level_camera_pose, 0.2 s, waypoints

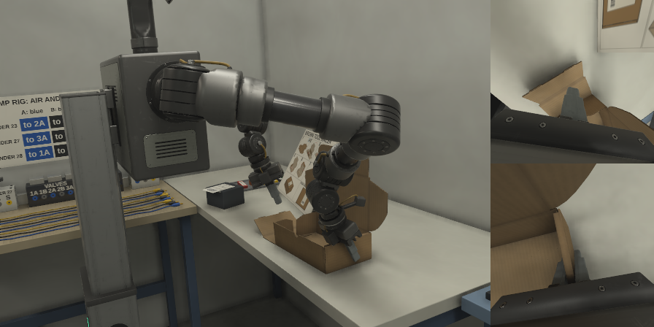R 258 511 1117, 40 89 20, 45 -1 -89, 10. L 81 441 1442, 36 93 -5, 91 -37 -18, 0. Base. Camera 540, -1 21 98, 100 7 0
R564628529540589520545499411010 L520610611536593495591463482000 B500500500

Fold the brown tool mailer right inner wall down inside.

R565629529542589520545498411008 L519613615547587489578453460000
